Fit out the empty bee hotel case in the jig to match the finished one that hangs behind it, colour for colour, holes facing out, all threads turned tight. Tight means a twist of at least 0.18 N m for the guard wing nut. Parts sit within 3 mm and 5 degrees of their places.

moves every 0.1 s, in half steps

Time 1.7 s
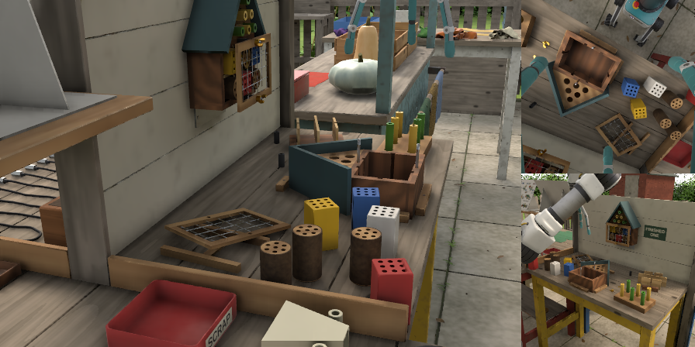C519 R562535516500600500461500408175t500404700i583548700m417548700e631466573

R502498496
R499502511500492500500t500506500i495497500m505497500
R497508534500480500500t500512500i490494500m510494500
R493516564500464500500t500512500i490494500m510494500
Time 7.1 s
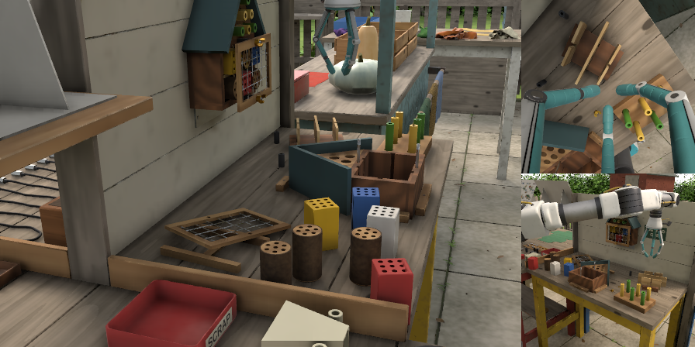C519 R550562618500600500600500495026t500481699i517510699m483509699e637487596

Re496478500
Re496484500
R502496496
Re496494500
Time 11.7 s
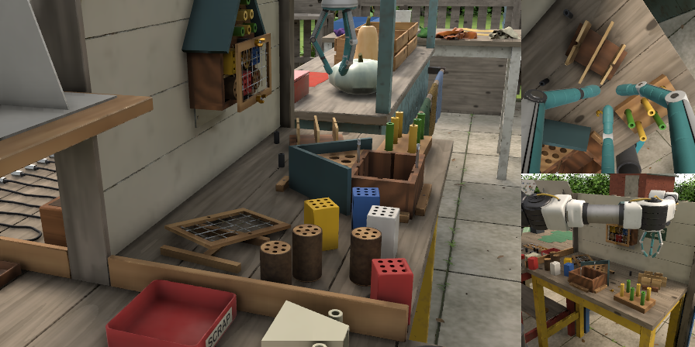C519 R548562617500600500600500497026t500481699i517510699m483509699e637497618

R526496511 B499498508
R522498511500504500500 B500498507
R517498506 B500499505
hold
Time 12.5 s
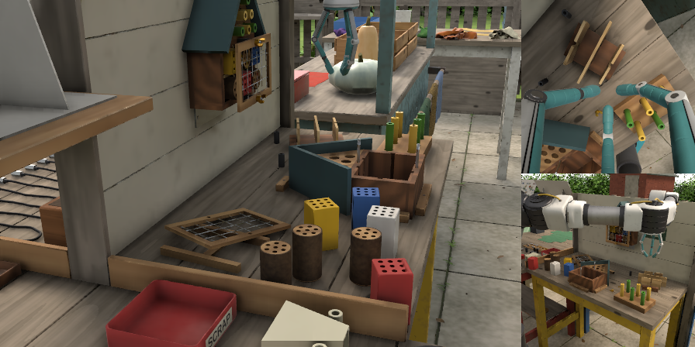C519 R549562618500600500600500496026t500481699i517510699m483509699e638499618

hold
hold
R504472497
R504456497503500499500
R500478500513500500500
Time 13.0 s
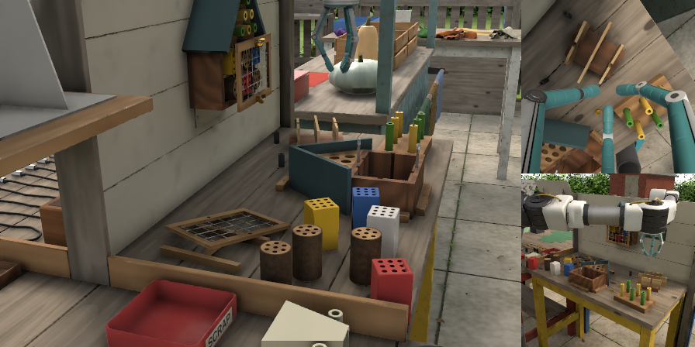C519 R549559618500600500600500496026t500481699i517510699m483509699e638499618

R500526504522502500500
R499584515522502500500
R500622522516502499500
R502636528
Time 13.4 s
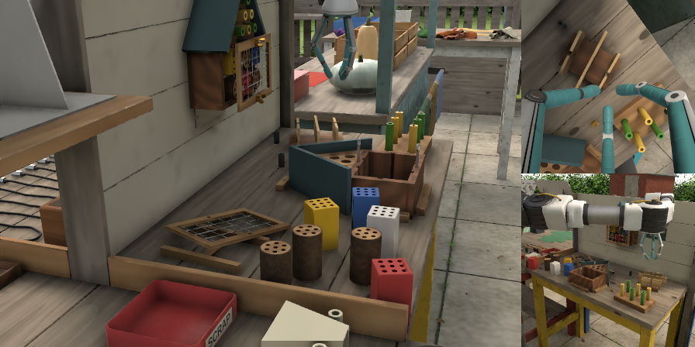C519 R548568620500599510600500495026t500481699i517510699m483509699e637499618

R505630527504500500500
R505606522
R505578516
R505546509
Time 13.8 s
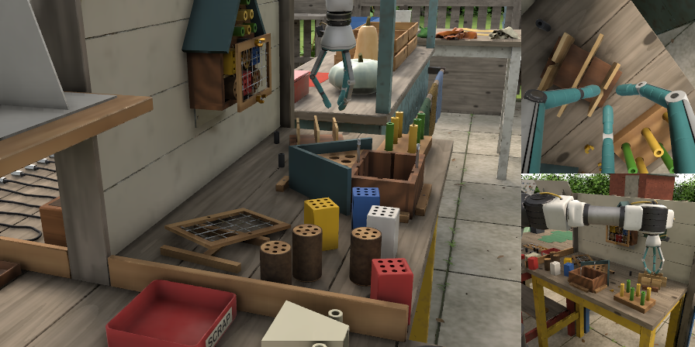C519 R549586624501599512600499495026t500481699i517510699m483509699e637500618

R503522504
hold
hold
hold
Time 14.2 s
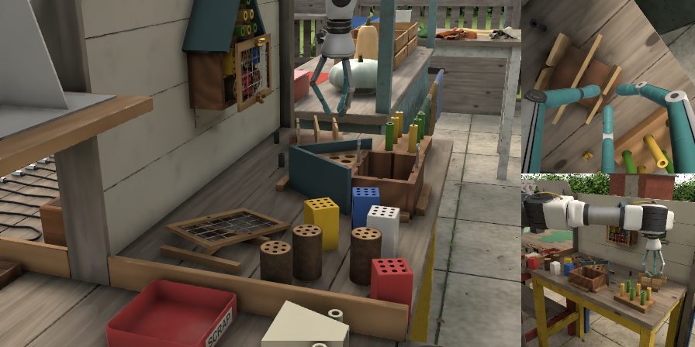C519 R548590625501599512600500495026t500481699i517510699m483509699e637500618

R504514497
R503532499
R503544499
R500546500
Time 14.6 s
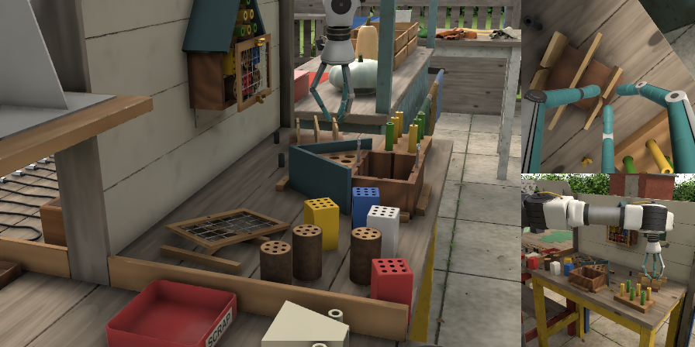C519 R549594625501599512600500495026t500481699i517510699m483509699e636501618

R501530498
R504516497
hold
hold
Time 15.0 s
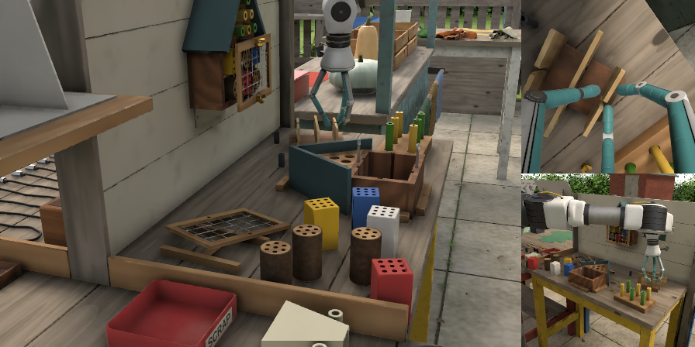C519 R548598625501599512600500496026t500481699i517510699m483509699e635501618

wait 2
Rt500504500i496498500m504498500
hold
Rt500504500i496498500m504498500
Rt500504500i496498500m504498500
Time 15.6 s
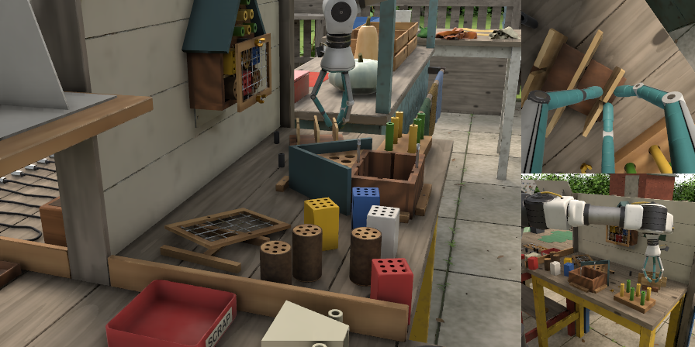C519 R548598625501599512600500496018t500485699i513508699m487508699e635501618

Rt500504500i496498500m504498500
Rt500504500i496498500m504498500
Rt500504500i496497500m504497500
Rt500499500i496497500m504497500
